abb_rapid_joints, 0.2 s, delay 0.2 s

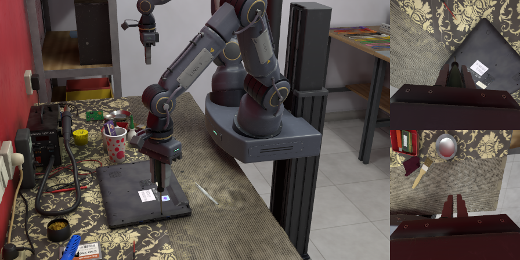R joints 0 3 -23 111 -20 60 -13, 341 -377 233, 0 0 -100, 0 -100 0, 8. L joints 19 26 -7 101 -21 46 25, 424 398 128, 0 0 -100, 61 -79 0, 26. Torso joints 498. Base. Camera 588 1452 747, -22 -89 -41, -97 23 1
T_ROB_R: MoveAbsJ [-0.2,3.1,-22.8,111.4,-20.0,59.5,-13.4], vmax, fine, tool0;
T_ROB_R: g_MoveTo 7.6;
T_ROB_L: MoveAbsJ [19.3,26.1,-7.1,100.7,-20.7,46.2,25.5], vmax, fine, tool0;
T_ROB_L: g_MoveTo 26.3;
Set_torso [497.6];
Set_base [0.0,0.0,0.0];

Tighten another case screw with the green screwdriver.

T_ROB_R: g_MoveTo 8.8;
T_ROB_L: MoveAbsJ [27.4,26.3,3.5,100.8,-27.0,47.8,-21.2], vmax, fine, tool0;
T_ROB_L: g_MoveTo 0.0;
Set_base [-0.1,0.0,0.0];
